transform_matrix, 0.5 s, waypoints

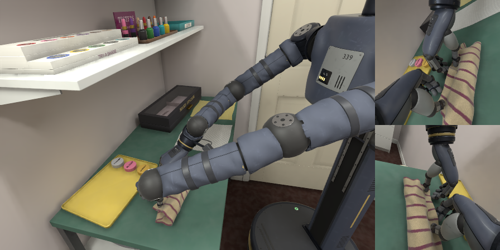R 638 11 487, 6 3 -100, 93 36 7, 12, tips 15 35 124, 21 62 125, 4 62 125, -13 57 122, -27 59 109. L 691 83 485, 2 -5 -100, -27 96 -6, 16, tips 15 -31 124, 21 -63 125, 4 -62 125, -13 -63 121, -28 -66 109. Base. Camera 613 541 1021, -7 -86 -50, -99 11 -6
right matrix: -0.363 0.930 0.063 0.638 0.932 0.361 0.028 0.011 0.003 0.069 -0.998 0.487; gripper: 0.012; thumb: 0.015 0.035 0.124; index: 0.021 0.062 0.125; middle: 0.004 0.062 0.125; ring: -0.013 0.057 0.122; little: -0.027 0.059 0.109
left matrix: -0.962 -0.272 0.015 0.691 -0.272 0.961 -0.054 0.083 0.000 -0.057 -0.998 0.485; gripper: 0.016; thumb: 0.015 -0.031 0.124; index: 0.021 -0.063 0.125; middle: 0.004 -0.062 0.125; ring: -0.013 -0.063 0.121; little: -0.028 -0.066 0.109
base: 0.000 0.000 0.000

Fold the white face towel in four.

right matrix: -0.346 0.934 0.093 0.637 0.938 0.344 0.033 0.005 -0.001 0.099 -0.995 0.520; gripper: 0.040; thumb: 0.015 0.020 0.124; index: 0.021 0.075 0.125; middle: 0.004 0.074 0.125; ring: -0.013 0.075 0.122; little: -0.027 0.077 0.109
left matrix: -0.953 -0.300 0.025 0.685 -0.302 0.950 -0.081 0.087 0.000 -0.084 -0.996 0.519; gripper: 0.040; thumb: 0.015 -0.020 0.124; index: 0.021 -0.074 0.125; middle: 0.004 -0.074 0.125; ring: -0.013 -0.075 0.121; little: -0.028 -0.077 0.110
